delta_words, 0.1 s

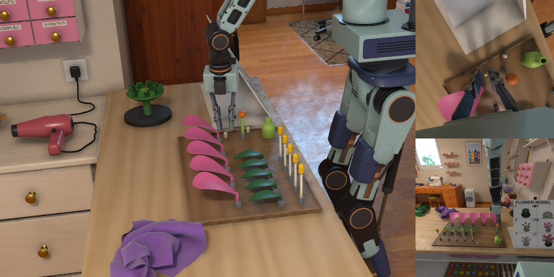R 6 695 1581, 2 98 17, 99 0 -13, 22. Base. Camera 1527, -3 42 90, 100 7 0

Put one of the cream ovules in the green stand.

R left 1 down 9 open 1 B500500500
